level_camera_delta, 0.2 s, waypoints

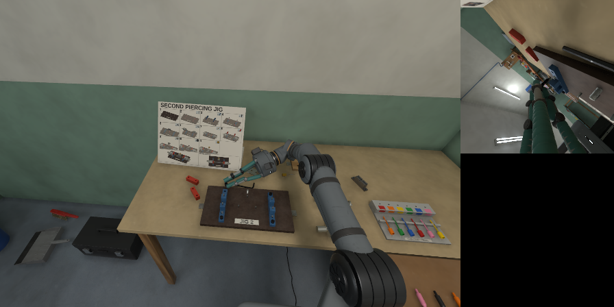R -10 624 539, -90 27 -35, 25 96 10, 16. Base. Camera 710, 0 66 75, 100 0 0

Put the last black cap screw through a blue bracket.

R494508498499494505484 B500500500
